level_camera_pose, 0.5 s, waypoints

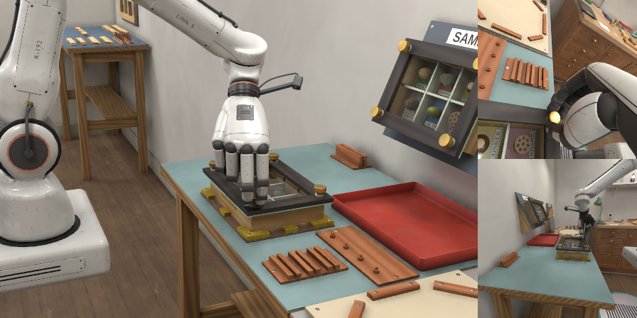R 34 463 1102, 0 100 0, -2 0 -100, 15, tips 21 49 176, 34 86 178, 9 85 178, -14 57 84, -30 57 75. Base. Camera 555, 0 33 94, 100 -1 0
R509616525500600500498500400015t500500500i500500500m500500500r500500500l500500500 B500500500

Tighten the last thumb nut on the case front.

R509616525500600501413500450001t502515495i498491497m500492497r499503496l500502497
